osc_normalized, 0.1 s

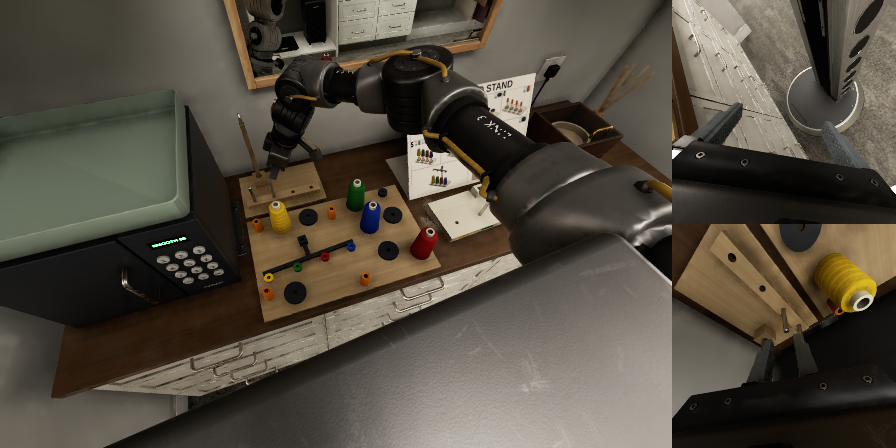R 688 -75 1044, 19 32 -93, -86 51 0, 27. L 123 201 910, -9 -66 -75, -57 65 -51, 110. Base. Head -22 57. Camera 115 -28 1620, 50 -20 -84, -37 -93 0

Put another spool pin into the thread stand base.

[0.014, 0.031, -0.082, -0.018, 0.008, -0.001, 0.51, 0.000, 0.000, 0.000, 0.000, 0.000, 0.000, -1.00, 0.000, 0.000, 0.000, 0.000, 0.000]
